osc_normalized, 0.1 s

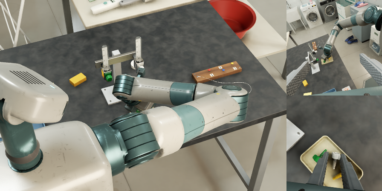R 495 -482 21, 22 -41 -88, -88 -47 0, 30. L 467 61 584, -21 -83 -51, -95 31 -11, 128. Camera -565 27 1329, 63 -29 -72, -43 -90 -1

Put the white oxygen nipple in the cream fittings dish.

[-0.003, 0.005, 0.006, 0.000, 0.000, 0.000, 0.54, 0.000, 0.000, 0.000, 0.000, 0.000, 0.000, -1.00]
